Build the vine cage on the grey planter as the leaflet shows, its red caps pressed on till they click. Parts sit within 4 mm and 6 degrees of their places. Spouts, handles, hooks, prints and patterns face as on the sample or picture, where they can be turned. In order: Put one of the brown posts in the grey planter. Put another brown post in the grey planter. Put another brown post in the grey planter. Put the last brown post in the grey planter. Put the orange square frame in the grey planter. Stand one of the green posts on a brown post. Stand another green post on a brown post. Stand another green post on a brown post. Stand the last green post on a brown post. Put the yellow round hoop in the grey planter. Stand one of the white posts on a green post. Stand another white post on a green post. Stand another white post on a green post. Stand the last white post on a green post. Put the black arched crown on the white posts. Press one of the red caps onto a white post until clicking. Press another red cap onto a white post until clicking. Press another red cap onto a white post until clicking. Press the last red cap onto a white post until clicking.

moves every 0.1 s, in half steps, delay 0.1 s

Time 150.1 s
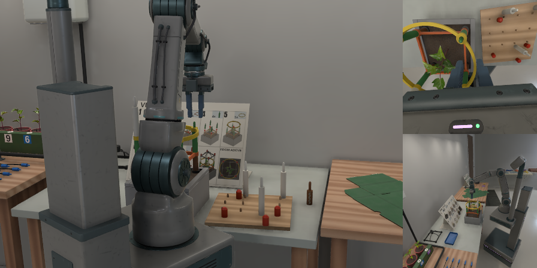C513 R496581639500600500597500476024e484494556

R602580531
R601584530
R597586528
R587586525
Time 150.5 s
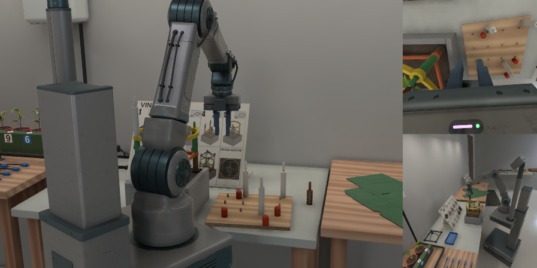C513 R517597645500600500597501476024e494501568

R573582521
R547566513
R524544507
R508522503
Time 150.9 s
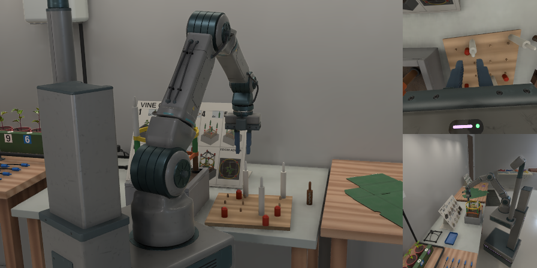C513 R532614649500600500597500476024e504510578

hold
R500500500498502499500
hold
R500500500500500500500
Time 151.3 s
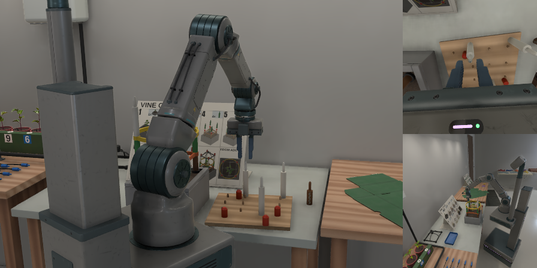C513 R533616649500600500597500476024e505511579

hold
hold
R498510499
R498524499
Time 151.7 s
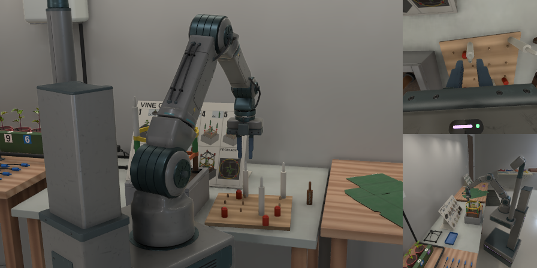C513 R533617649500600500597500476024e505512579

R498536499
R500538500
R500534500
R500526500
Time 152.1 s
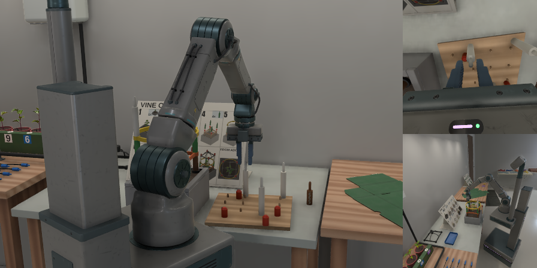C513 R533623649500600500597500476024e506514582

R498518499
R500508500
R500502500
hold
